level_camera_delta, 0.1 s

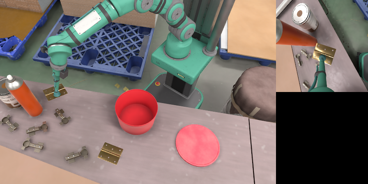R -397 880 581, -31 94 -11, 44 25 86, 0. Camera 1868, 1 82 57, 100 -1 0

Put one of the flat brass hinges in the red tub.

R512482498498499499500
